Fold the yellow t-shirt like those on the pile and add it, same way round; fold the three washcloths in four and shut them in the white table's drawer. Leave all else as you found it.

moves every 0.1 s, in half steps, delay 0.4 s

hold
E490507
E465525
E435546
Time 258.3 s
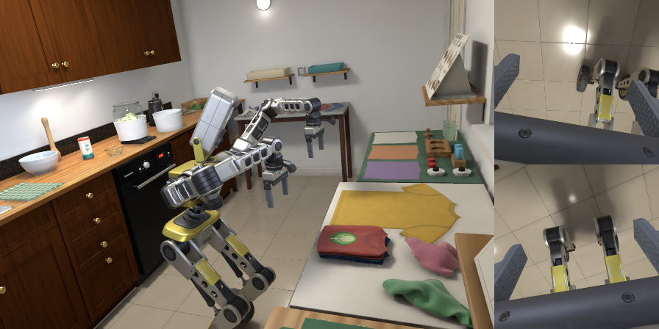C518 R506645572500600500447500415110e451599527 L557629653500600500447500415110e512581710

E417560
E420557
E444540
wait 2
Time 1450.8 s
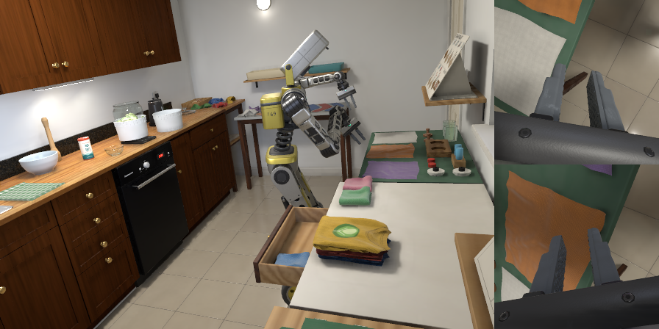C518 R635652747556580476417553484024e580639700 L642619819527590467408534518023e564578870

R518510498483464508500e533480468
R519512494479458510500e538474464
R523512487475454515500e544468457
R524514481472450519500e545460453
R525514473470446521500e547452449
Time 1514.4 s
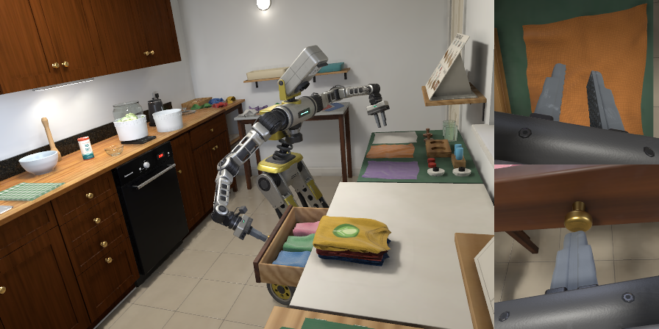C518 R489694588581556483480499402000e454637664 L665636757508590458428534560023e622596839

R452500514500510500500 B500500523
R452500514500510500500 B500500523
R453500514500510500500 L500500500 B500500523
R452500514500508500500 B500500523
R453502515500508500500 B500500522
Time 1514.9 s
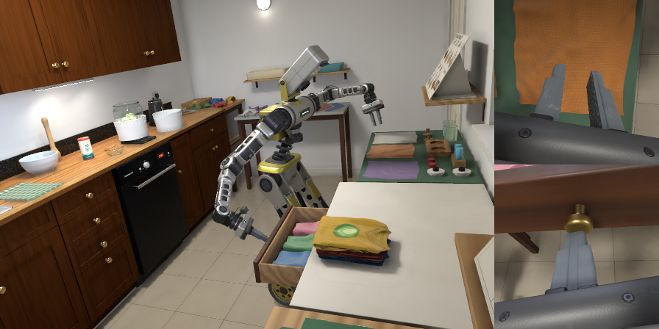C518 R490694588581556484481499402000e458636663 L663636770512590459422534552023e612596847

R455502513500508500500 L501500497 B500500521
R454500512500508500500e487490514 B500500520
R457500512500508500500 L502500495 B500500519
R458500513500508500500 L502500495500502500500 B500500517
R459500512500508500500 L502500495 B500500515
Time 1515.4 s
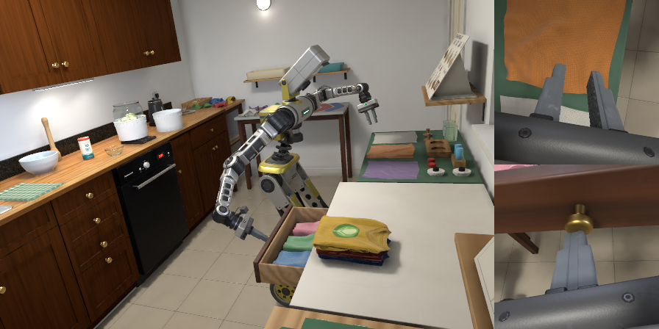C518 R490694588581556483480499402000e461635662 L660636781516590460418534545023e602596854

R463502510500508500500 L501500493 B500500513
R467500510500506500500 L503500492500502500500 B500500512
R472500510500504500500 L503500492 B500500510
R475500508500504500500 L504500494 B500500508
R479500506502504499500 L503500492500502500500 B500500505
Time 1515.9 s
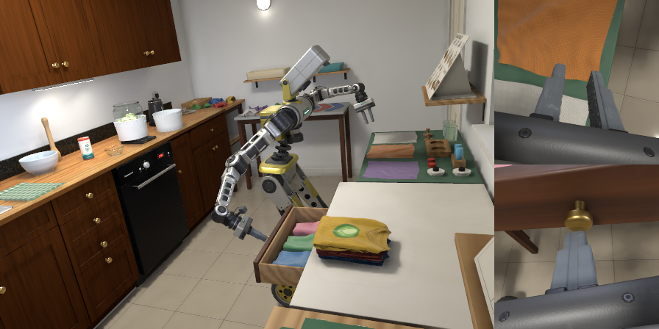C518 R489694589581556482479499402000e464634661 L658636788518590461415534541023e596596858

R484500504502504499500 L503500492 B500500503
R486500503500504500500 L503500490500502500500
R491500504 L502500493
R494500502 L502500495500502500500
hold
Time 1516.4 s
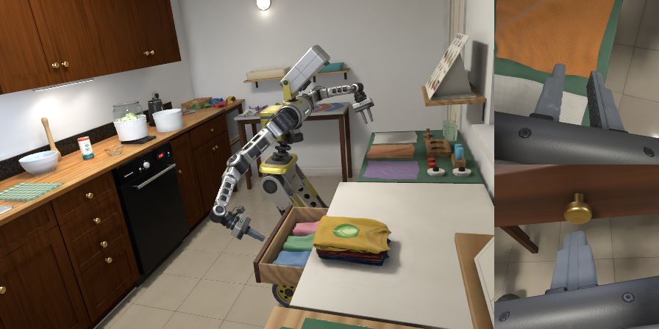C518 R487694589581556482478500402000e466633661 L657636790518590461415534539023e594596859

R497500499 L501500497
hold
hold
hold
R508500499
